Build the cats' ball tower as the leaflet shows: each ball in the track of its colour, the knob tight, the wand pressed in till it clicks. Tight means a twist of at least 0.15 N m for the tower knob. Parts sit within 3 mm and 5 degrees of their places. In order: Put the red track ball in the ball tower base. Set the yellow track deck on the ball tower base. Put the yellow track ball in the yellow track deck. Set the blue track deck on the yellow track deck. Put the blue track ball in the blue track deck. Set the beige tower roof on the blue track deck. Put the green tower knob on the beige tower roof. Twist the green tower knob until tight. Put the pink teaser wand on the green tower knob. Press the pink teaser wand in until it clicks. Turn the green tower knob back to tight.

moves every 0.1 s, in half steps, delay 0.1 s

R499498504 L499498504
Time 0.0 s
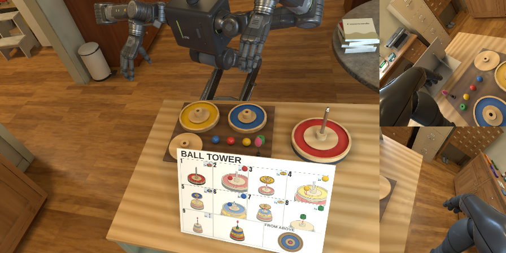C547 R419655483500600500441500419096t515488623i521606624m504606625r487607622l472604602e379624559 L525634444500600500559500581096t515512623i521394624m504394625r487393622l472396602e587635501

B497502494
B488508480
B477516461
B468522446
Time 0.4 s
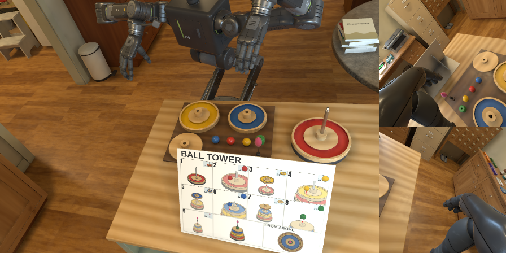C547 R417655489501600500437501423096t515488623i521606624m504606625r487607622l472604602e382624567 L521635444500600500563499577096t515512623i521394624m504394625r487393622l472396602e587636497

B465524441
B467523444
B474517456
B486509475
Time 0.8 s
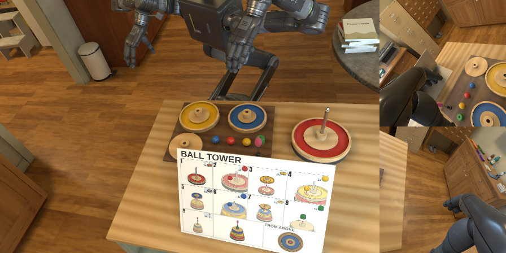C547 R420654506500600500426500433096t515488623i521606624m504606625r487607622l472604602e395624588 L516634446500600500574500567096t515512623i521394624m504394625r487393622l472396602e587635488

hold
L490496500
L494498499
hold
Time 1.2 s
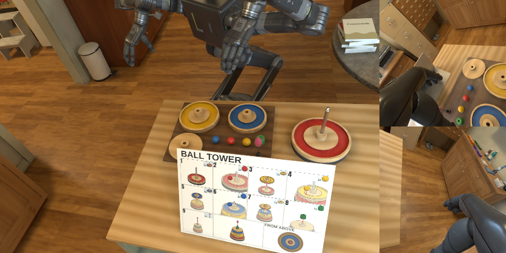C547 R418655507500600500425500434096t515488623i521606624m504606625r487607622l472604602e396624590 L513634445500600500576500566096t515512623i521394624m504394625r487393622l472396602e586635487

hold
hold
hold
hold
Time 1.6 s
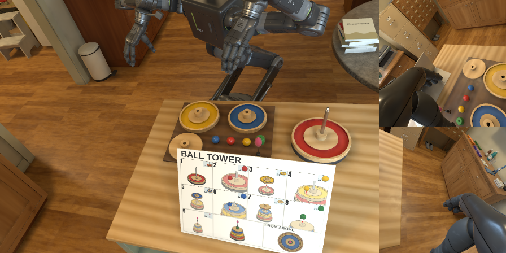C547 R419655507500600500425500434096t515488623i521606624m504606625r487607622l472604602e396624589 L514634445500600500575500566096t515512623i521394624m504394625r487393622l472396602e586635487

hold
Lr500503501
Li501500500m501500500r500525500l501510505
Li502500500m502500500r501555484l504540505
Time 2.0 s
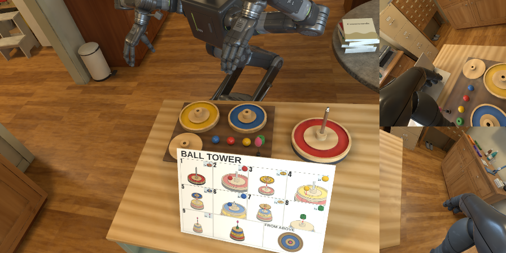C547 R419655507500600500425500434096t515488623i521606624m504606625r487607622l472604602e396624590 L513634445500600500575500566096t515512623i521394624m504394625r487402623l472398604e586635487

Li502500500r502557458l507562483
Lr502535448l506550456
Lr501511468l503521457
Ll500501478
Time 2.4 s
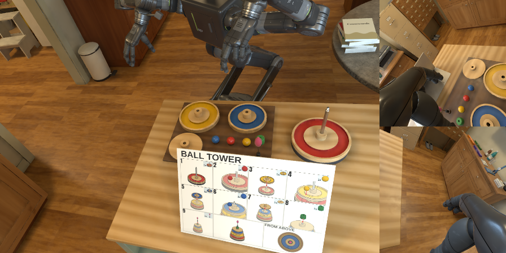C547 R419655507500600500425500434096t515488623i521606624m504606625r487607622l472604602e396624590 L513634445500600500575500566096t515512623i523394624m506394625r490460572l479462568e586635487

Lr501500498l500499495
L500500502t500497501i500506501m500503500r500500495l500500496
L496516497500498500500t500491501i500512501m500509500
L492538488500494500500t500488501i500514500m500512500r500500497
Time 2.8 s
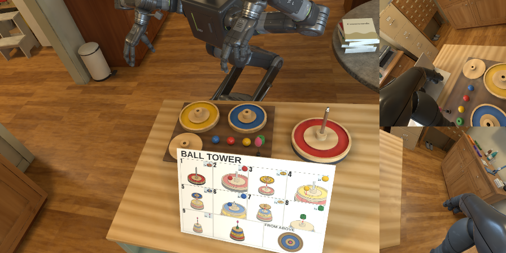C547 R419655507500600500425500434096t515488623i521606624m504606625r487607622l472604602e396624590 L513636445500600500575500566094t515508624i523402625m506398625r490460567l478461560e586636486

R502498502 L487564481500484500500t500488500i501512500m500512500
L484584475500474500500t500489500i501512500m500512500
L481596472500466500500t500487500i500513500m500512500
L481600472498462500500t500486500i500512500m500512500
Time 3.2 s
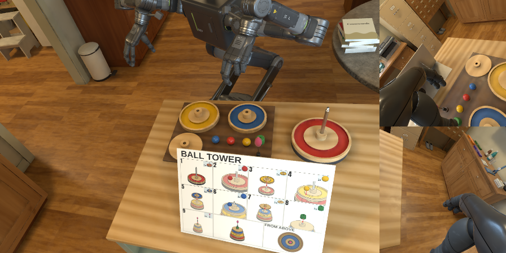C547 R419655507500600500425500434096t515488623i521606624m504606625r487607622l472604602e396624589 L510652440500600501564499577061t515492624i524419625m506414625r490460566l478461560e585648482

L481600472498460500500t500488500i500505500m500512500
L481602472498458500500t500492500i500504500m500505500
L479602472500458500500t500498500m500505500
L479604472500460500500t500501500i500501500m501500500
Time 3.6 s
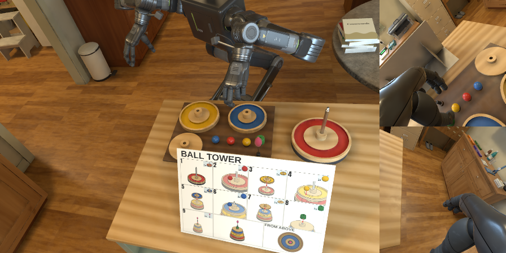C547 R419655507500600500425500434096t515488623i521606624m504606625r487607622l472604602e396624589 L506673433500600500539500592041t515481624i524426625m506424625r490460566l478461560e583659480

L481600470498460500500t500495499i500503499m500504499r500500499l500499499e503426507
L483600471498458500500t500498500i500501500m500502500r500499500l501500500e486390502
L481594472498460500500t500495499i500503500m500503499l501500500
L480586476500466500500t501489498i499505499m500506499r500500497l500500498
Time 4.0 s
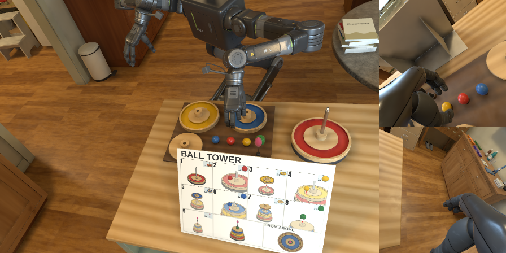C547 R419654507500600500425500434096t515488623i521606624m504606625r487607622l472604602e396623590 L503693427501600500512500599035t515478624i524428625m506428625r490459566l479461560e580641480

L483564479500474502500t500501500i500499500m500499500r500501500l500500501
L488542486500482502500r500500501l500500501
L495518495r500500502
hold
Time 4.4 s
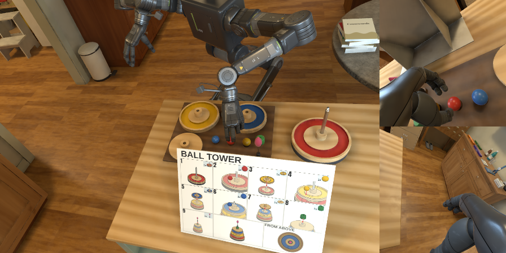C547 R419655507500600500425500434096t515488623i521606624m504606625r487607622l472604602e396624589 L500704424500600501499499600036t515478624i524428625m506427625r490460566l479461560e572634476

hold
hold
hold
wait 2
L502494502
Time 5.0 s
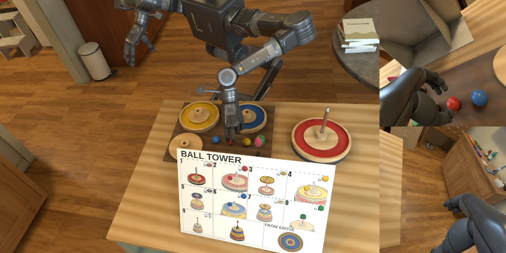C547 R419655507500600500425500434096t515488623i521606624m504606625r487607622l472604602e396624589 L500704424500600500499500600037t515479624i524427625m506427625r490460566l479461560e572634476

L502492502
hold
hold
L499500504
L501510504
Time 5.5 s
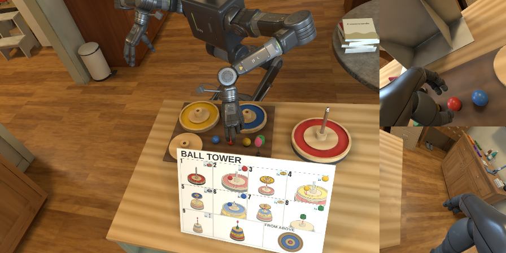C547 R419655507500600500425500434096t515488623i521606624m504606625r487607622l472604602e396624589 L500703424500600500499500600037t515479624i524427625m506427625r490460566l479461560e572634477

L502520502
L502528502
L500530502t500498500i500502500m500502500
L500528502t500496500i500504500m500504500
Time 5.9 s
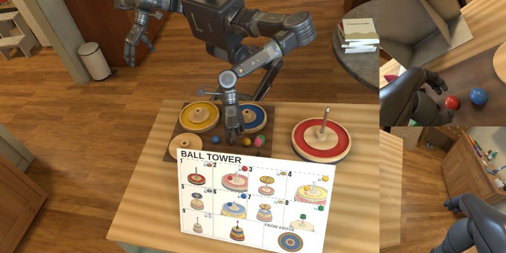C547 R419655507500600500425500434096t515488623i521606624m504606625r487607622l472604602e396624589 L500708424500600500499500600037t515479624i524427625m506427625r490460566l479461560e571636476

L502520502t500496500i500504500
L502510502t500496500i500504500m500504500
L501506504t500502500i500504500m500504500
Li500504500m500504500
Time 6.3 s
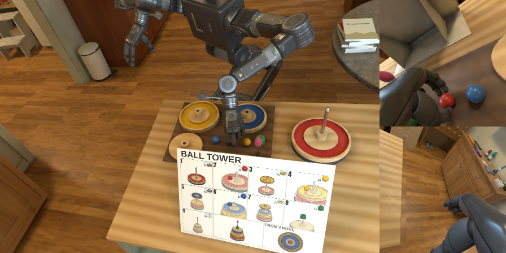C547 R419655507500600500425500434096t515488623i521606624m504606625r487607622l472604602e396624589 L500712424500600500499500600029t515476624i524432625m506431625r490460566l479461560e571636475

Li500499500m500504500
Lt500496500i500501500m500501500
L500496502t501489498i499504499m500502499r500500498l500500498
Lt501487497i499506498m500503498r500500497l501500497
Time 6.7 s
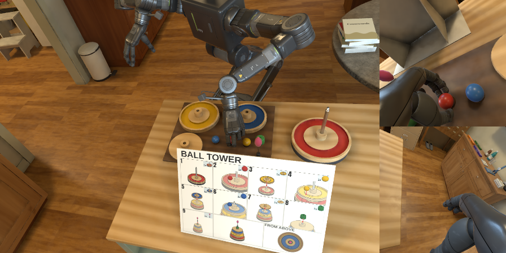C547 R419655507500600500425500434096t515488623i521606624m504606625r487607622l472604602e396624589 L500712424500600500499500600028t515477624i524433625m506434625r490460566l479461560e570636475

L500488502t500493499i499504499r500500497
L502472502t500492499i499505499r500500497l501499497
L517456507498496500500t500491498i499506499m500505499r500500497
L544446516498490500500t501490498m500504499r500500497l500500498
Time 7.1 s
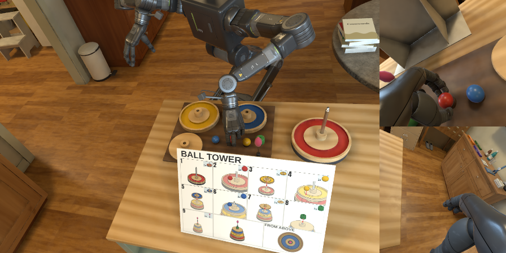C547 R419655507500600500425500434096t515488623i521606624m504606625r487607622l472604602e396624589 L500710424500600500499500600026t515475624i523434625m506434624r490460563l479461556e571636475

L563450523500484500500t501488498i500507499m500506499r500500497l500500498e573612525
L568458526500478500500t501487497i499507498m500507498l500500498e558670518
L571470525500472498500t501484496i499509497m500508497r500499497l500499498e527676519
L583474523500466498500t501483496l500499498e514640527
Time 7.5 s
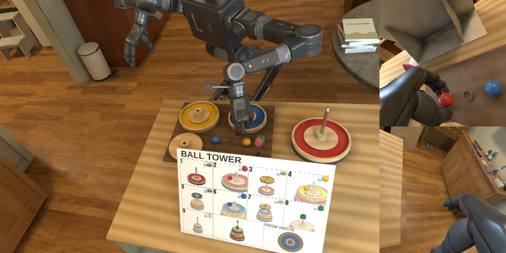C547 R419655507500600500425500434096t515488623i521606624m504606625r487607622l472604602e396624589 L512700428499600499487501599025t515475624i524434625m506435625r491460559l479460553e584665481

L589474524500462498500i499508498e509606530
L597476525502460498500r499499499l500499499e513568531
L600478522502460498500e523534532
L598482517501462496500e536502535
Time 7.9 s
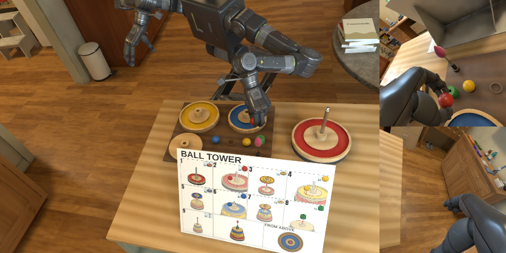C547 R419655507500600500425500434096t515488623i521606624m504606625r487607622l472604602e396624589 L530696432499600500463500593025t515475624i524434625m506435625r490459557l478459551e586681487

L595484513501462496500t502483495r500498499e546476537
L594486510500464498500e550464539
L598486507500462498500e548460541
L601490506500460498500e541472542
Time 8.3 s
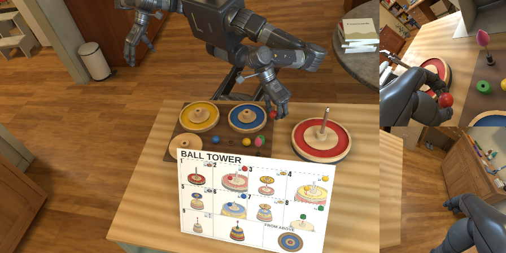C547 R419655507500600500425500434096t515488623i521606624m504606625r487607622l472604602e396624589 L549693434499600500441499581025t515474624i524434625m506435625r490457556l478458551e596676495

L599494501500460498500e534478538
L600498497498462498500t501484496e528482535
L599502493500462498500t501489497i499506498m500505498e523490530
L591502490500464498500t501487497i499507498e515496521
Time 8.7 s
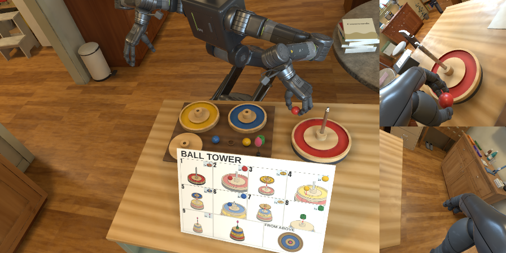C547 R419655507500600500425500434096t515488623i521606624m504606625r487607622l472604602e396624589 L566693434500600500423500564025t515474624i524434625m506435625r490457556l478458551e600673501

L583506488500466498500t501488497i499506498
L567506489498474498500
L546504490498480500500i499506499
L525502494
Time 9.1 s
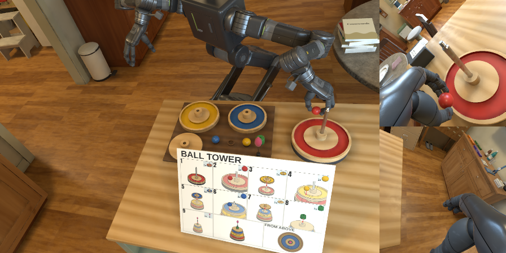C547 R419655507500600500425500434096t515488623i521606624m504606625r487607622l472604602e396624589 L584694431500600500410500544025t515475624i524434625m507435625r490457556l478458551e603673504

hold
L502498502500498498500
hold
hold
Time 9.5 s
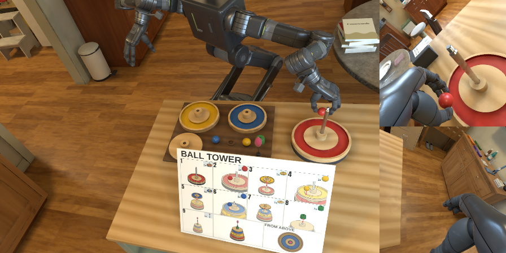C547 R419655507500600500425500434096t515488623i521606624m504606625r487607622l472604602e396624589 L586695430500600500409500541026t515475624i524434626m507435625r490457556l478458551e602673504

hold
hold
L498498502
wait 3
L500514502
L500532502
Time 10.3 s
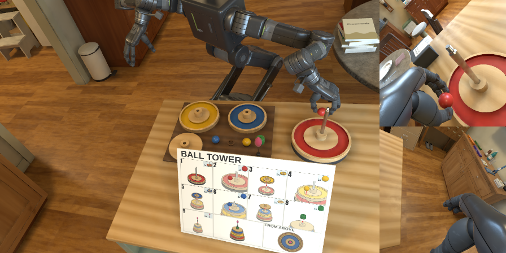C547 R419655507500600500425500434096t515488623i521606624m504606625r487607622l472604602e396624589 L586695430500600500409500541026t515475624i524434626m507435625r490457556l478458551e602673504

L501546504
L499548504
L499540504
L500528502498502502500t501491498i499505499m499504499
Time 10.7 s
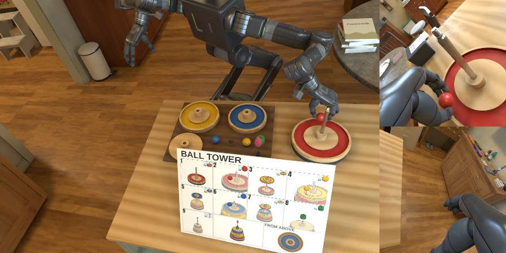C547 R419655507500600500425500434096t515488623i521606624m504606625r487607622l472604602e396624589 L586704430501600501409500541026t515475624i524434626m507435625r490457556l478458551e603675506

L500512502t500497500i500502500m500501500e505500509
L500504502t500501500i500499500m500499500e502496502
Lt500501500i500499500e500494498
Lt500501500i500498500m500498500
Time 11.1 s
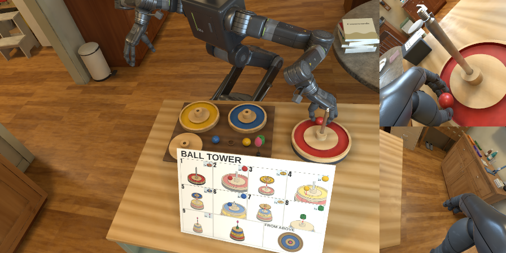C547 R419654507500600500425500434096t515488623i521606624m504606625r487607622l472604602e396624590 L586708430500600500409500541028t515477624i524433626m506434625r490457556l478458551e604675508

Lt500502500i500497500m500497500
Lt500504500i500494500m500494500r500501501l500501501
L500498502t500503500r500501502l500502504
Lt500501500r500502506l500501503
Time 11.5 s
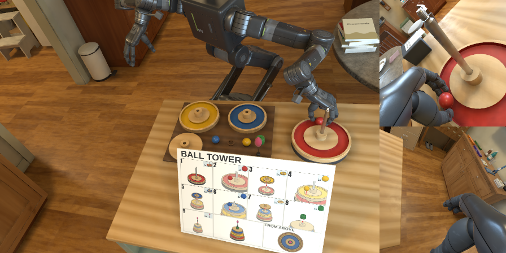C547 R419655507500600500425500434096t515488623i521606624m504606625r487607622l472604602e396624589 L586708430500600500409500541036t515479624i524428626m506429625r490458556l478459552e604675508

L500488502r500501504l501501505
L500470502m500499500
L480458509500502500500t500502500i499499499m500498500r500502503l501501504
L446460519500506502500r500502503l500500502
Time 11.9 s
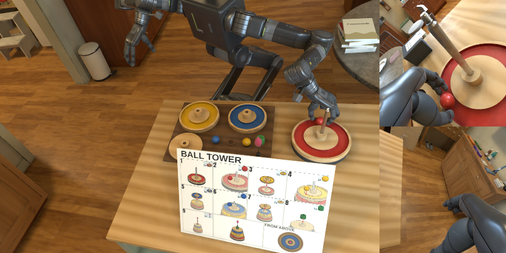C547 R419655507500600500425500434096t515488623i521606624m504606625r487607622l472604602e396624589 L586704430500600500409500541038t515480624i524426626m506427625r490459561l479461557e603675507

L414470527499516504500i500499500r500501503l500500502
L401478531499526508500e492498486
L405486532498534510500r500499501e495500493
L409488531498538512500r500499501e498500498
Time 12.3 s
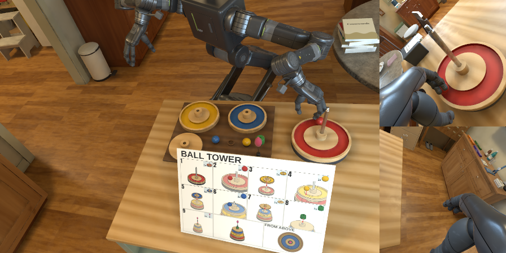C547 R419655507500600500425500434096t515488623i521606624m504606625r487607622l472604602e396624590 L570699435496600499415497553041t515481624i524425625m506425625r490461565l478461560e602674504

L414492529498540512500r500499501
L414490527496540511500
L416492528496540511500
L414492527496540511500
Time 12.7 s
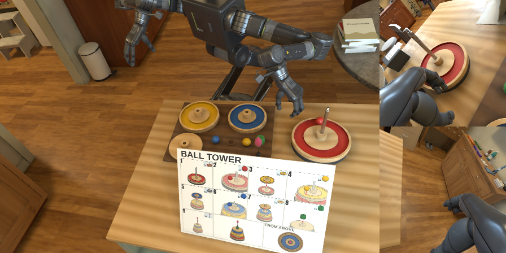C547 R419655507500600500425500434096t515488623i521606624m504606625r487607622l472604602e396624589 L552698441489599499433494574041t515481624i524425626m506425625r490460566l479461560e601675503

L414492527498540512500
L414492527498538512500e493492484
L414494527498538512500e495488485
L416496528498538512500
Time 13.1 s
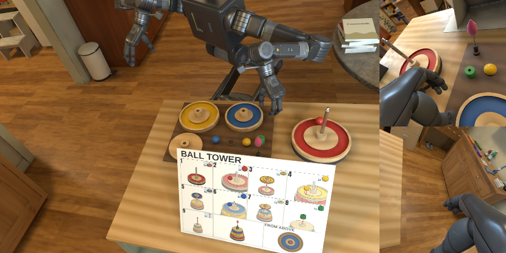C547 R419655507500600500425500434096t515488623i521606624m504606625r487607622l472604602e396624589 L535697446481598501455491589041t515481624i524425626m506425625r490460566l479461560e599674500

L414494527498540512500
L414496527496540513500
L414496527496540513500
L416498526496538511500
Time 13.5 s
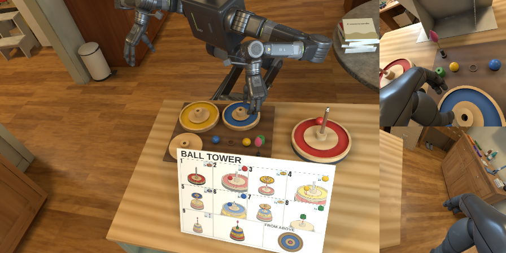C547 R419655507500600500425500434096t515488623i521606624m504606625r487607622l472604602e396624589 L517696451474597505482490598041t515481624i524425626m506425625r490460566l479461560e597672495

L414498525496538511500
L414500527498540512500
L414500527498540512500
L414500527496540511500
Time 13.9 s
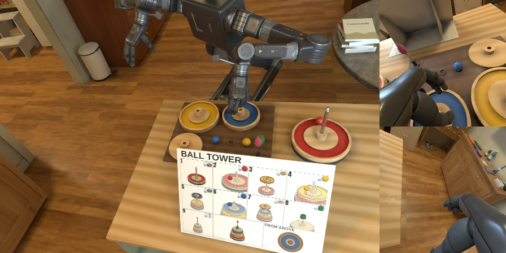C547 R419655507500600500425500434096t515488623i521606624m504606625r487607622l472604602e396624589 L500697457470595511510492599041t515481624i524425626m506425625r490460566l479461560e592667489

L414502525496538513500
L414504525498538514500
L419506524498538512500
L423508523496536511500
